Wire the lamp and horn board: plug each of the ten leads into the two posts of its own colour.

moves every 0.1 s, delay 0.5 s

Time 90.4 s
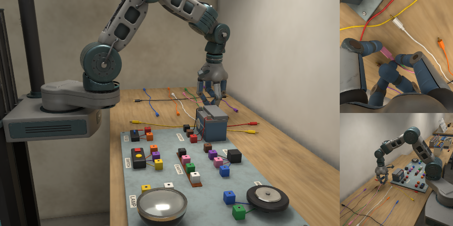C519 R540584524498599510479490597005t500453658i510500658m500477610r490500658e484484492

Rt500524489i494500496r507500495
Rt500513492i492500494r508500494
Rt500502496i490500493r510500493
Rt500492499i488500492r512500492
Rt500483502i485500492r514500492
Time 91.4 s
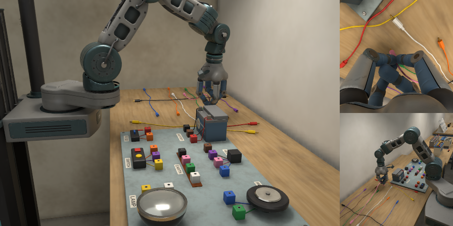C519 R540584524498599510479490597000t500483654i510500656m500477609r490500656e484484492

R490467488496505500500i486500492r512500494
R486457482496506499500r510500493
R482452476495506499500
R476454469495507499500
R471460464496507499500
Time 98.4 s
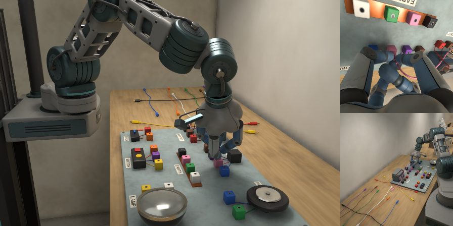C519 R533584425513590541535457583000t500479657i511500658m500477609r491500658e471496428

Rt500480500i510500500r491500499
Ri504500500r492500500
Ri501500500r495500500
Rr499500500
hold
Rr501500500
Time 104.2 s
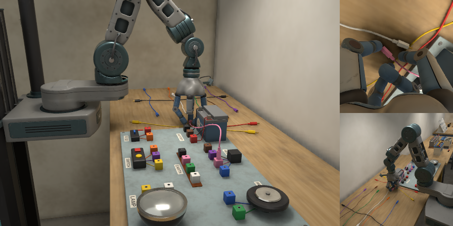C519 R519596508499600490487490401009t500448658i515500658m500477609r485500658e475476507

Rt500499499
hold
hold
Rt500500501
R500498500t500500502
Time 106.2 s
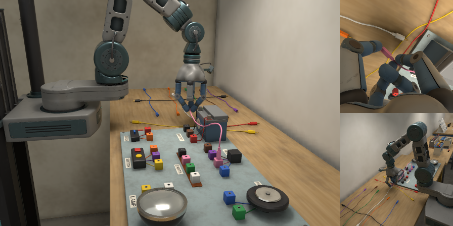C519 R519584508498599489487489401009t500448658i510500657m500477609r490500657e465474505

Rt500515497
Rt500512497
hold
Rt500502499
Rt500496500
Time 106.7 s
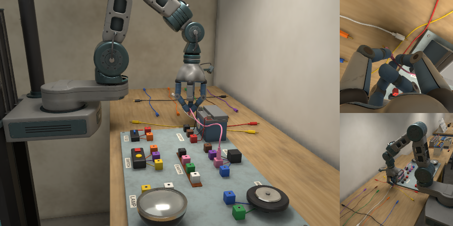C519 R519584508498599489487489401000t500479658i510500657m500477609r490500657e466474505

Rt500495501
Rt500495501
hold
hold
hold
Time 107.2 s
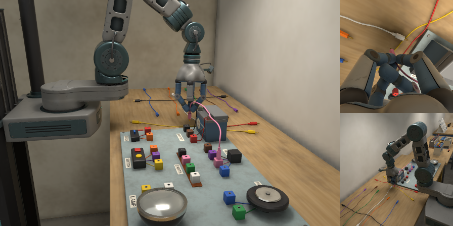C519 R519584508498599489487489401000t500485656i510500657m500477609r490500657e466474505

hold
hold
R500494498501497500500
R500486495501494500500
R499475491502489501500
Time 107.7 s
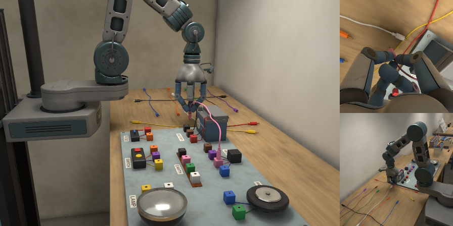C519 R519584508498599489487489401000t500480657i510500657m500477609r490500657e466474505

R499465488503485501500
R499454484504480501500
R499448479504476501500
R498449471504472500500
R496455462503470499500
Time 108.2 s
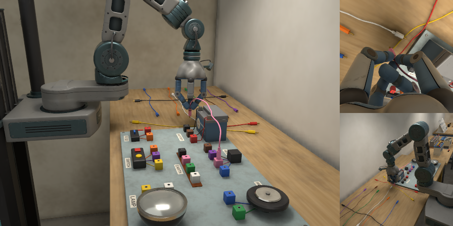C519 R519578506499600491496491400000t500480657i510500657m500477609r490500657e461473503

R495468451501469497500
R494482443499470495500e479502474
R494493439497472494500e480502475
R494500438496473493500
R494504439495474493500
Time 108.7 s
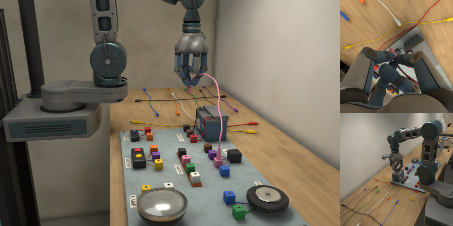C519 R518553493502600498541497409000t500480657i510500657m500477609r490500657e446472492

R493506439494475492500
R493510440492477490500
R493515442491479488500
R494520449492483487500
R495524457493487487500
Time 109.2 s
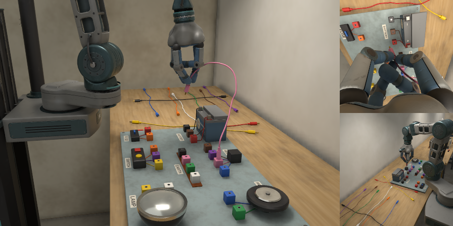C519 R515549462515599497580486441000t500480657i510500657m500477609r490500657e436473480

R496527471494492490500
R498529485496496494500
R500531495498498497500
R500531499
R500525500
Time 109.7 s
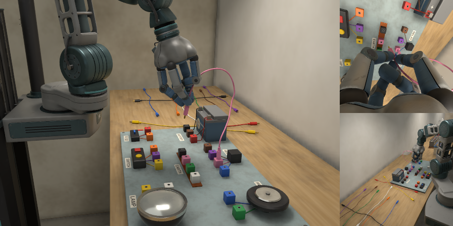C519 R513558433537593493589463475000t500480657i510500657m500477609r490500657e430473472

R500517501
R500509501
R500503501
hold
hold
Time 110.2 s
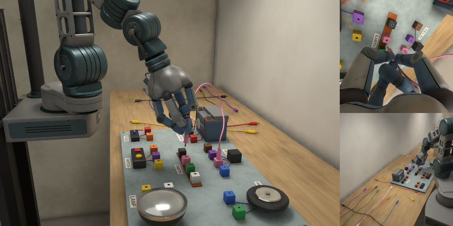C519 R512573428542590491588457480000t500480657i510500657m500477609r490500657e436472466

hold
hold
hold
hold
R501503500
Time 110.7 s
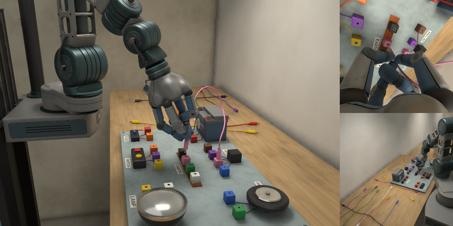C519 R512576429542590491588457480000t500480657i510500657m500477609r490500657e437472465

R502506500
R502507500
R501506501
R500506501
R500506500
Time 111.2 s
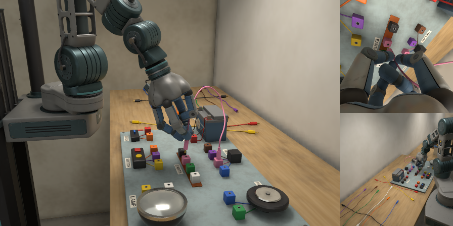C519 R512576429542590491588457480000t500480657i510500657m500477609r490500657e437472465

hold
hold
hold
hold
hold
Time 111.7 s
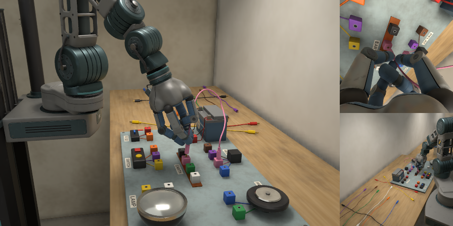C519 R513579429542590491588457480000t500480657i510500657m500477609r490500657e440472464

R498501500500500498500
R497501499501500496500e492500494
R497502497501500494500e485500482
R496503498501499493500e480501474
R496506501500499495500e487501479
R498509502e499501487
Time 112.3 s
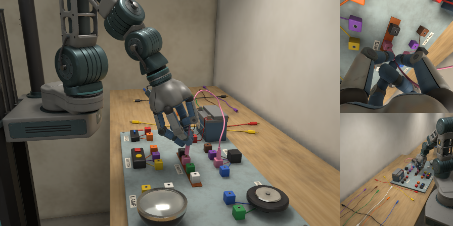C519 R513580429543590491587456480000t500480657i510500657m500477609r490500657e440472463

R501512502e506502491
R500513500i496500499r504500499
R499513500i495500498r505500498
R499515500501500501500i492500497r506500498
R500512500i489500494r510500496
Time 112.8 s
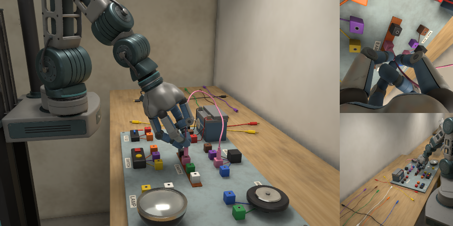C519 R511581429551585491583448481000t500480657i509500657m500477609r491500657e434473455

Ri486500493r511500496
Ri483500490r512500495
hold
hold
hold
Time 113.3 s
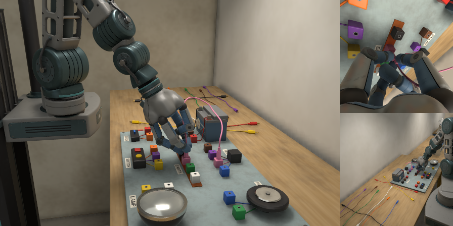C519 R511584428552585492583447481000t500480657i511500658m500477609r491500657e436473452

hold
hold
Rt500487500i509500500r491500500
Rt500483499
Rt500481499i509500500r491500500
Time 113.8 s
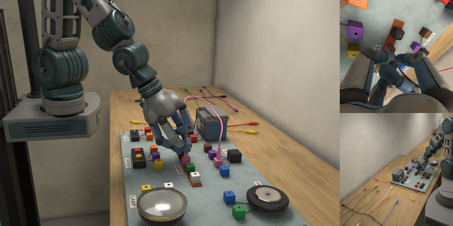C519 R512584428552585492583447481000t500480657i511500658m500477609r491500657e436473452

Rt500477499i509500499r491500499
Rt500483500i506500500r492500500
Rt500490500i502500500r495500500
Rt500498501r499500501
hold
Rt500499502
